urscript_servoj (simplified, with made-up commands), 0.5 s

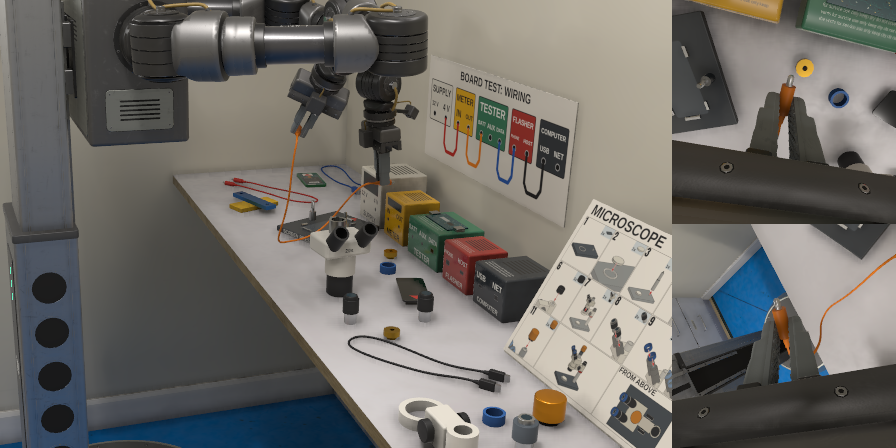R joints 93 29 -87 121 -60 14 123, 398 -32 294, -20 52 -83, 86 -30 -40, 11. L joints 93 -9 -109 59 -72 7 158, 596 -20 171, 10 -1 -100, -4 -100 0, 11. Torso joints 772. Base. Camera -282 -1814 716, 38 87 -31, 92 -39 3
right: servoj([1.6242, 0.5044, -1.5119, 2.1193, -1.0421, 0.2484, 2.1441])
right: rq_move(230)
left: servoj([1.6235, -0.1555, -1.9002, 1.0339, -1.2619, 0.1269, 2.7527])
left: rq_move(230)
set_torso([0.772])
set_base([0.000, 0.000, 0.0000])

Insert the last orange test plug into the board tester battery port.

right: servoj([1.6008, 0.4862, -1.4964, 2.0815, -1.0583, 0.2569, 2.4316])
right: rq_move(254)
left: servoj([1.4793, -0.2377, -1.9833, 0.8143, -1.1688, 0.1041, 2.6577])
left: rq_move(255)
set_base([0.000, 0.000, -0.0005])
